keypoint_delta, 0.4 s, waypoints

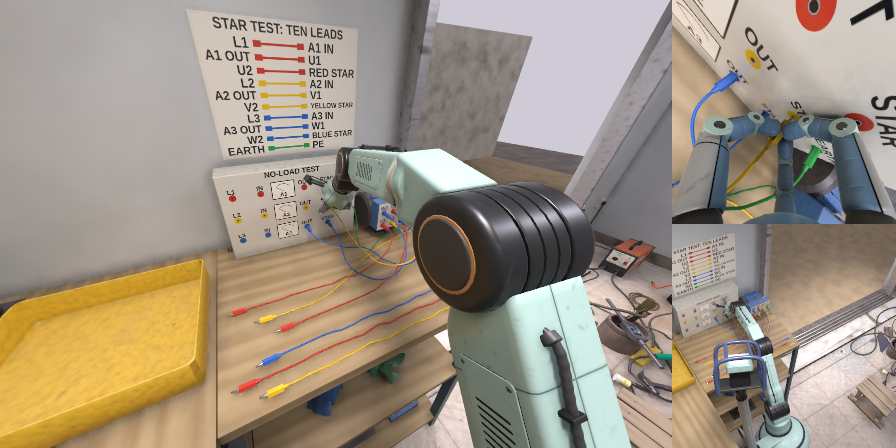R -22 320 663, -26 72 65, 68 -34 65, 6, tips 0 -13 133, 6 3 130, -11 8 133. Base. Head -24 30. Camera 1307, 0 51 86, 100 0 0

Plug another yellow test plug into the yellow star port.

R504507495493480519485483510t500508495i494497495m510493492 B500500500 E500500
